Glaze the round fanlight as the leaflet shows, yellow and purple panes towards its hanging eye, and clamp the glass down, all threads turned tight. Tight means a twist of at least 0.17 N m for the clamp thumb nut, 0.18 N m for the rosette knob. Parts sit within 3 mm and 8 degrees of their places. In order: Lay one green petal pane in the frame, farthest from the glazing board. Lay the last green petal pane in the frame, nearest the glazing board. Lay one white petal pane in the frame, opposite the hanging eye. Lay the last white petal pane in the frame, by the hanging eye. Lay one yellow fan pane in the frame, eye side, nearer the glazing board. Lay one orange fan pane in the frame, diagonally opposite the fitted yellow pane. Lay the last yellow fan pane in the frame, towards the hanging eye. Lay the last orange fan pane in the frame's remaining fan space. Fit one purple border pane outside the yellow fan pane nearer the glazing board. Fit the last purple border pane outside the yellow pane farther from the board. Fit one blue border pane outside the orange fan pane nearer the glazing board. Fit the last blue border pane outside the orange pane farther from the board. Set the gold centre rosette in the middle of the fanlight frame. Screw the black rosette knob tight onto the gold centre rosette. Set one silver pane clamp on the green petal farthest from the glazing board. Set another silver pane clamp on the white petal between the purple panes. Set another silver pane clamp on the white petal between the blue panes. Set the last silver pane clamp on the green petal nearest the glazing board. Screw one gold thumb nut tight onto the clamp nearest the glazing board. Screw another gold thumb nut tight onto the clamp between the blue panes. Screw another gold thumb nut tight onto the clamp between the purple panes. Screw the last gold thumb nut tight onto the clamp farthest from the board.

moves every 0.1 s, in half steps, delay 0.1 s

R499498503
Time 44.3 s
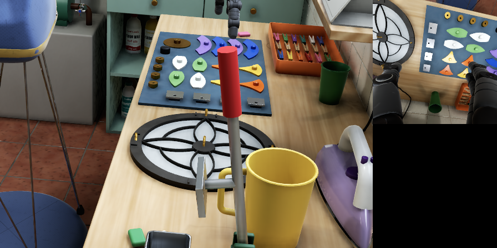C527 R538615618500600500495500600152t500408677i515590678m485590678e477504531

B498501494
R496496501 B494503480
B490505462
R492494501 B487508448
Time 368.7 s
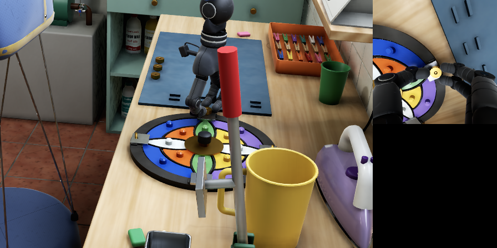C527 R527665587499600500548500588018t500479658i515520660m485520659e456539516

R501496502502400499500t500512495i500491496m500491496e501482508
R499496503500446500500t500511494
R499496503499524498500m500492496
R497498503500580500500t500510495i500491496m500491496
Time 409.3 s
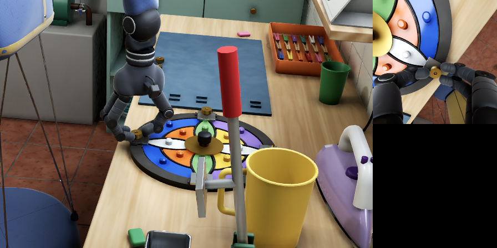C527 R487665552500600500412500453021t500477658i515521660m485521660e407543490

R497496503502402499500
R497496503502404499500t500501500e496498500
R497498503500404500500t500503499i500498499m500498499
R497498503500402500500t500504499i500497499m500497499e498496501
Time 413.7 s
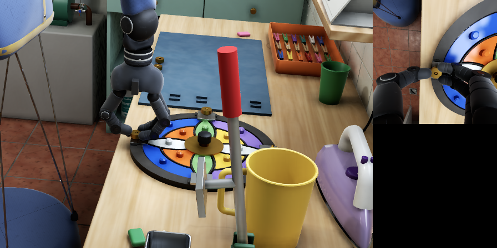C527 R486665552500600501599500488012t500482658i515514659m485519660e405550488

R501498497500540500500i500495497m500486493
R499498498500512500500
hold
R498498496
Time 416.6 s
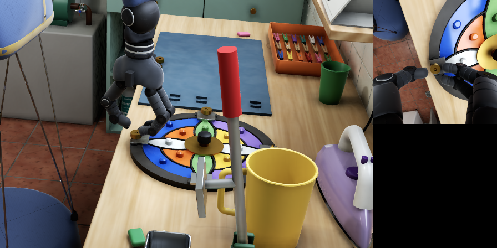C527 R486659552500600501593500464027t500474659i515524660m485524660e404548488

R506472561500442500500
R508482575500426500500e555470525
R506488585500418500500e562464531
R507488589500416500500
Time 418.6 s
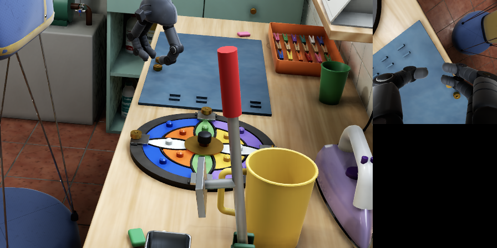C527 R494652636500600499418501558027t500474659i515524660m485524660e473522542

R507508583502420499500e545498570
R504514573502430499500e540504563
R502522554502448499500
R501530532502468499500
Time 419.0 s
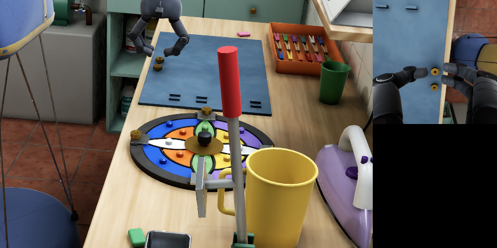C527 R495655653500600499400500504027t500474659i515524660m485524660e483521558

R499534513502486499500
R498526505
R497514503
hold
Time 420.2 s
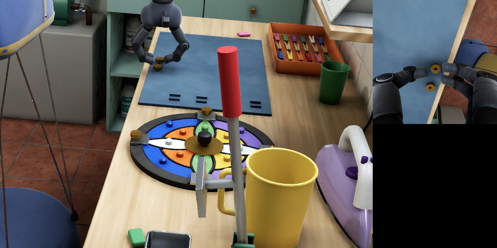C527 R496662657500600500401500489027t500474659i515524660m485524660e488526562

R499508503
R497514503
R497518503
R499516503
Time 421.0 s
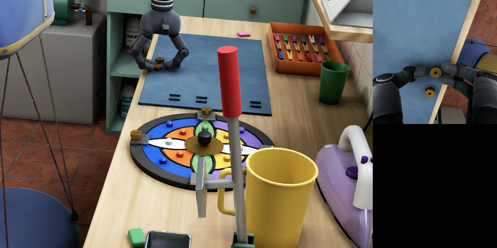C527 R496667658500600500401500489027t500474659i515524660m485524660e490530563

hold
Rt500505500i500496500m500496500
Rt500506500i500495500m500495500
hold
Rt500504500i500495500m500495500
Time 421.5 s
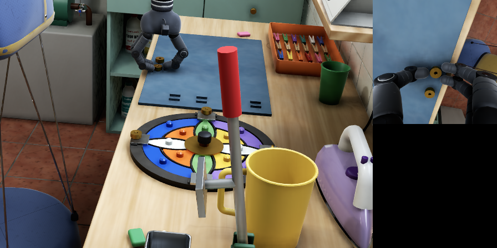C527 R496668658500600500401500489021t500478659i515522660m485522660e490530563

Ri500495500m500495500
Rt500499500i500495500m500495500
Ri500500499m500500499
Rt500501498i500500499m500499499
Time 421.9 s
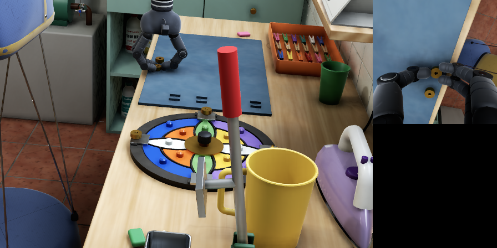C527 R496668658500600500401500489014t500480659i515517660m485517660e490530563

Rt500504498i500499499m500499499
Rt500505497i500498499m500498499
Rt500505498i500497499m500496499
hold
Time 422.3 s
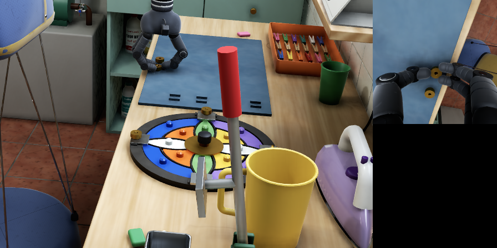C527 R496668658500600500401500489014t500481658i515517659m485517660e490531563

Ri500496499
Rt500503499m500496498
hold
hold
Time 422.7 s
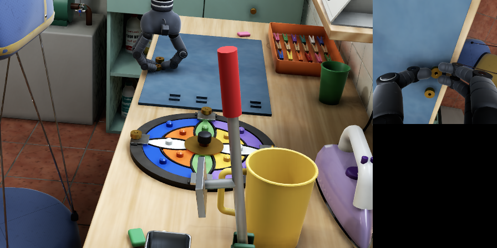C527 R496668658500600500401500489012t500482658i515516660m485517660e490531563

hold
R499492503
R499480503
R498468501e488476497
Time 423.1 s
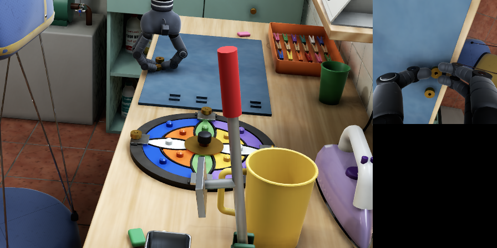C527 R496667658500600500401500489012t500481658i515516660m485517660e490530563

R500456500500498500500
R504444494500494500500
R516448473500486500500
R532460448500478500500
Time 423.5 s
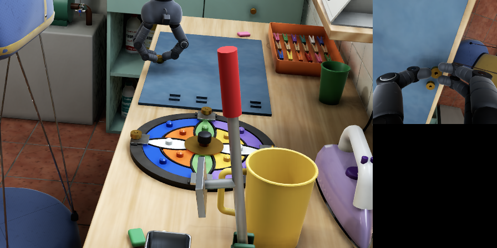C527 R496659657500600500401500487012t500481658i515516660m485517660e486524561

R546476422498466501500e453484436
R556484405498456501500e449490431
R561488398500452500500e446492430
R563488397499452498500e450498433
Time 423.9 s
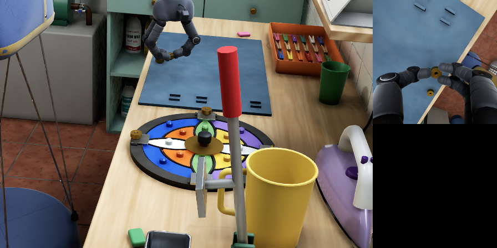C527 R505653641500600500407500464012t500481658i515516660m485517660e476519549

R561486398499452498500e454500442
R562488395499452498500e455500450
R563490397499452498500e461498458
R563490397499452498500e466500465
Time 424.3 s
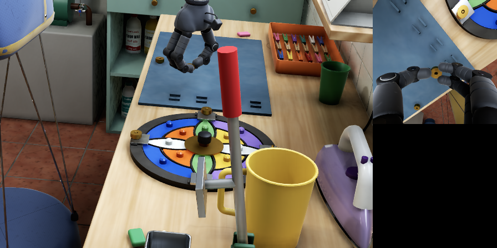C527 R519651619500600501425500434012t500481658i515516660m485517660e466519536

R561494398499452498500e474528457
R562498395497452499500e478538457
R562504395497452499500e485526472
R563504397499452498500e490530474
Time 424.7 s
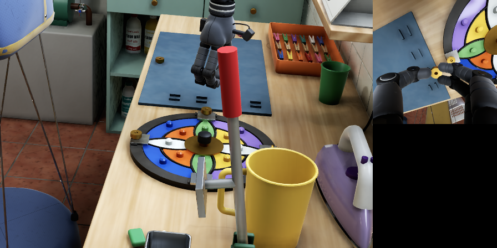C527 R533650596499600501453501412012t500481658i515516660m485517660e459522527

R563506397499452498500e495538474
R562508395498452496500
R562508395498452495500
R562506399496452491500e499524487
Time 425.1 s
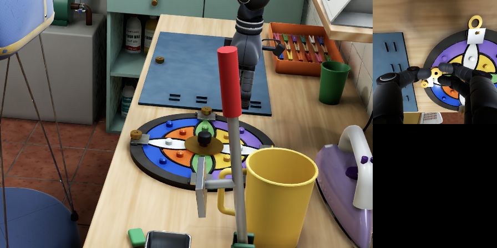C527 R546652573499600502487501401012t500481658i515516660m485517660e457528522

R557508404495454485500e490540474
R549514414494460481500
R537522435494470483500
R523524463496480486500
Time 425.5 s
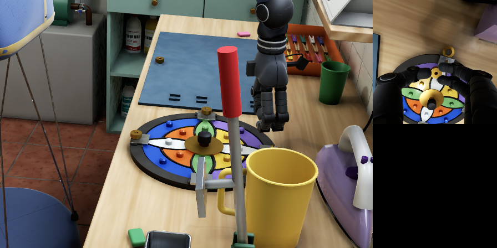C527 R559655552507600500520499402012t500481658i515516660m485517660e455533518

R511522486
R502518499
hold
R498500505
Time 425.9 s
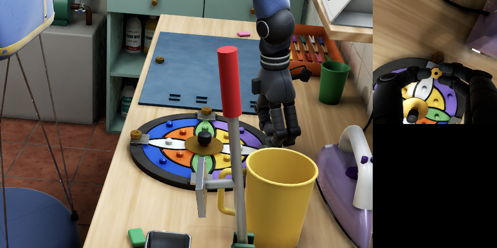C527 R562660546513599500528496404012t500481658i515516660m485517660e454536515

R500496504499500498500
hold
hold
hold
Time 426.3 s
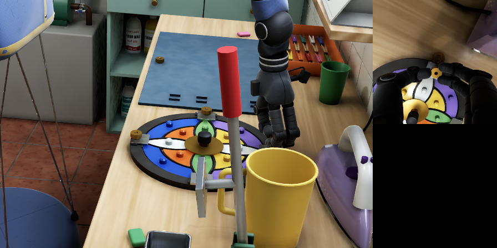C527 R562661546513599500528496404012t500481658i515516660m485517660e453536515

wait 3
R499498503
R497502503
R498504505t500503500i500496498m500496498
R500504504
R499504503
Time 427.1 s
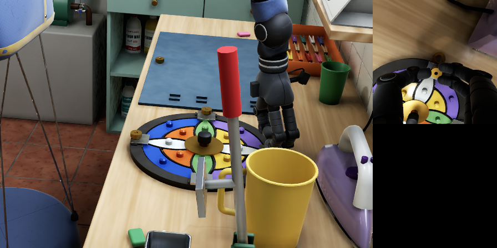C527 R562662547513599500528496404012t500481658i515516660m485517660e454537515

R498502501
R498502501
hold
hold
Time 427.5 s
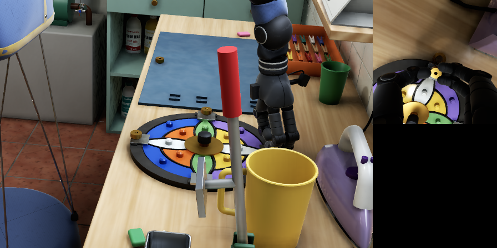C527 R562663547513599500528496404012t500481659i515515660m485516659e454537515

hold
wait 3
R499504503t500508496i500494497m500494498
R501508502500506500500t500512494i500491495m500491496
R501506502506542499500t500511494
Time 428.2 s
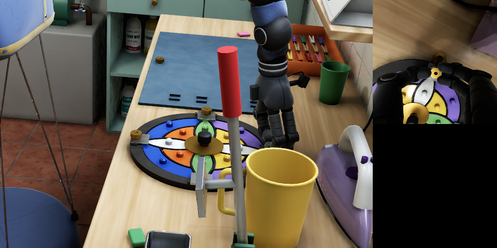C527 R562664547513599499528496404011t500482658i515515660m485516659e454538515

R500502500510580498500t500509496m500492497
R500502500513598499500
R500500500514606498500i500492496m500493498e502536490
R500502500514604498500t500509496
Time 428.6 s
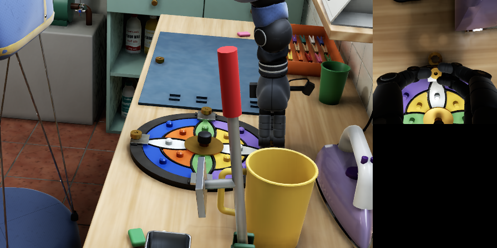C527 R563664547514599499472503404011t500482658i515515659m485515658e454543513

R500502500514602498500m500494498
R499502498514600498500t500509496
R497502499515600500500i500493497e501532493
R497502499515600500500
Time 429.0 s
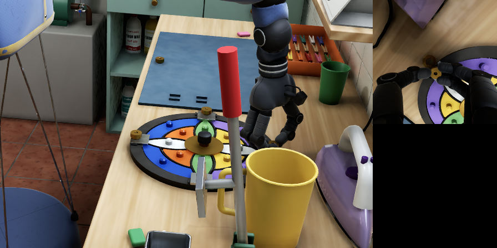C527 R563664546515599499415512449011t500481659i515515659m485515658e453549511

R498502501513600501500m500495499
R498502501513600501500t500509495
R497502499514600498500e499528494
R496502500514600498500i500495498
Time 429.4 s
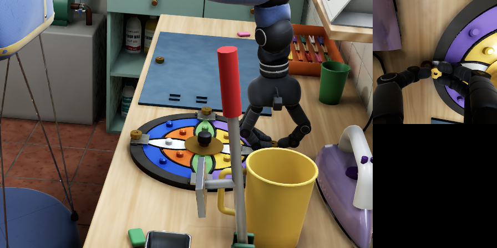C527 R563664546514599499403514519010t500481659i515514658m485515659e453554510

R496502500513600501500
R496502500513600501500
R496502500513600501500e500528496
R494500501513600501500t500508496i500496499
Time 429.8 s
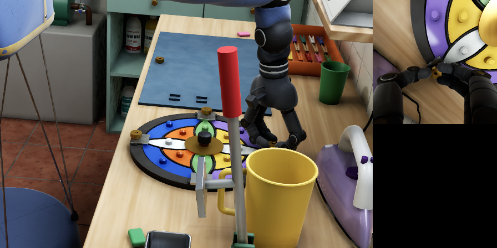C527 R563664546514599499441509580010t500481659i515514658m485515660e452559508

R494500501513600501500e501524497
R495500502513600499500
R495500502513600499500
R495500502513600501500e502522499
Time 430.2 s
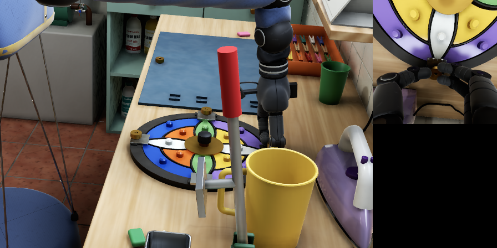C527 R562664546513599499509500600011t500482658i515514659m485516660e452563507

R495500504513600501500
R495498504511598500500
R498498505511600500500
R498498505513600499500e502522499
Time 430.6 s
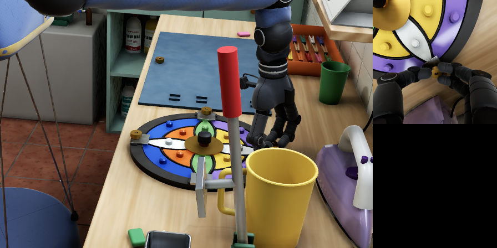C527 R562664546512599499573492568010t500482658i515515659m485516661e452567507

R498498505513598499500
R500498504513600499500e503520501
R500498504513598499500
R500498504513600499500t500503499i500497499m500496498
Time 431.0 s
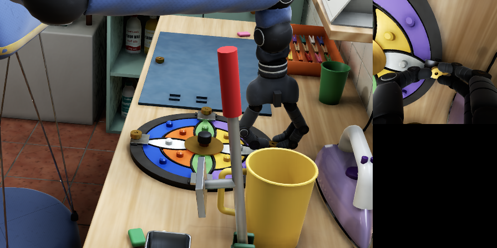C527 R562664546512599499599488501010t500483658i515515660m485516661e452571507

R502498504513598499500t500501500i500499500m500499500
R502498504510584498500t500499500i500501500m500501500
R499498503502518499500t500498500i500503500m500503501e500496500
R498498501494448501500t500496500i500504499m500504500
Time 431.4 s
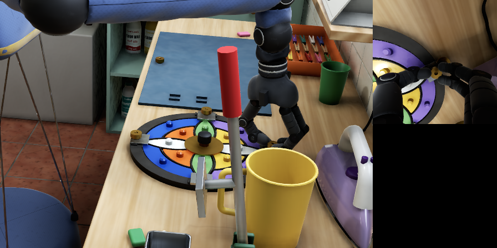C527 R562664547513599499581489442013t500481658i515516660m485517661e452575507

R498496501489410500500
R498496501487402501500i500502500m500503500
R497496499487402501500e500486500
R497496499487402501500t500501500i500501500
